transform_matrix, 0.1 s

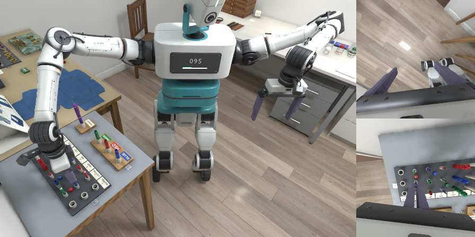R 488 -474 83, 0 0 -100, -87 -50 0, 7. L 327 295 242, 0 0 -100, 0 -100 0, 128. Base. Camera 919 -120 831, -70 6 -71, 4 100 4
right matrix: 0.501 -0.865 0.004 0.488 -0.865 -0.501 0.002 -0.474 0.000 -0.005 -1.000 0.083; gripper: 0.007
left matrix: 1.000 0.002 0.000 0.327 0.002 -1.000 0.000 0.295 0.000 0.000 -1.000 0.242; gripper: 0.128
base: 0.000 0.000 0.000

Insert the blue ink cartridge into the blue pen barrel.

right matrix: 0.501 -0.865 0.004 0.488 -0.865 -0.501 0.003 -0.474 0.000 -0.005 -1.000 0.101; gripper: 0.000
left matrix: 1.000 0.002 0.001 0.327 0.002 -1.000 0.000 0.295 0.001 0.000 -1.000 0.242
